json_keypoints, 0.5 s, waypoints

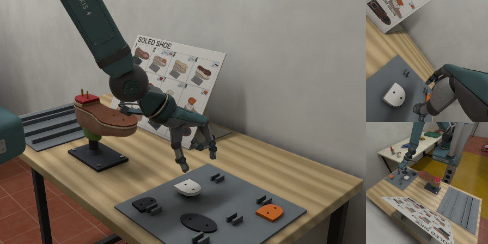R 322 492 885, 29 7 -95, 19 97 13, 38, tips 15 11 125, 15 83 125, 6 44 74. Base. Camera 892 -106 1306, -67 64 -37, 69 72 0
{"arm": {"points": [288.0, 483.0, 999.8, 316.9, 463.7, 881.4, 328.1, 519.8, 889.1], "thumb": [15.2, 10.5, 124.5], "index": [15.5, 82.9, 125.2], "middle": [6.3, 43.6, 74.0]}, "base": [0.0, 0.0, 0.000]}

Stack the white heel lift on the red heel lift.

{"arm": {"points": [237.6, 482.8, 941.9, 293.1, 459.8, 834.3, 287.1, 516.4, 834.1], "thumb": [15.4, 9.8, 124.5], "index": [15.5, 83.1, 125.2], "middle": [6.5, 43.5, 73.3]}, "base": [-0.1, 0.0, 0.001]}
